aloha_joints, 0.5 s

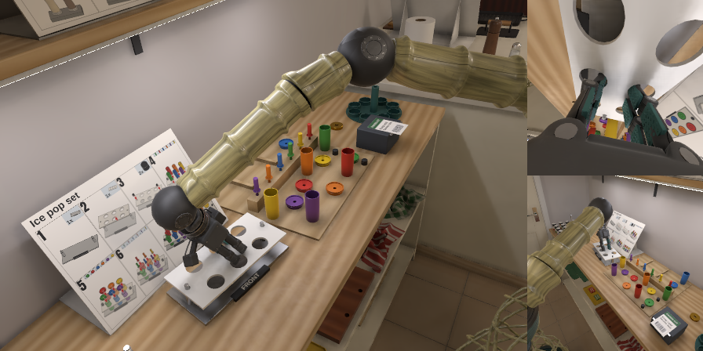R joints 109 -10 42 58 -51 -91 -17, 830 99 930, -20 -45 -87, 91 -41 0, 39. Torso joints 644. Base. Camera 492 711 1616, 29 -76 -58, -95 -30 -8
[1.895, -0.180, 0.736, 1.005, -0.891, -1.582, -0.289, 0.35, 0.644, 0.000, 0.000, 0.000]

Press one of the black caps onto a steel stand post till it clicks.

[1.894, -0.184, 0.733, 1.002, -0.892, -1.587, -0.289, 0.51, 0.644, 0.000, 0.000, 0.000]
